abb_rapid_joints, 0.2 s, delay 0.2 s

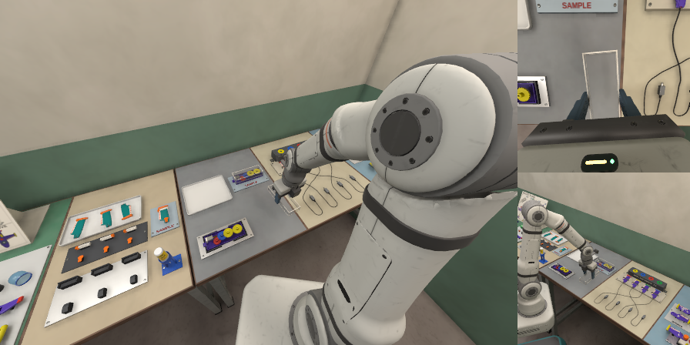R joints -14 7 134 7 31 -29, 430 106 891, 14 10 -98, 60 -80 0, 53. Torso joints 408. Base. Camera 5 159 1442, 71 8 -70, 11 -99 0
MoveAbsJ [-13.9,6.5,133.7,7.2,30.6,-28.5], vmax, fine, tool0;
g_MoveTo 53.2;
Set_torso [408.0];
Set_base [0.0,0.0,0.0];

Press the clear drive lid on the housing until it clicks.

MoveAbsJ [-19.7,5.9,134.0,9.0,32.5,-40.6], vmax, fine, tool0;
g_MoveTo 43.7;
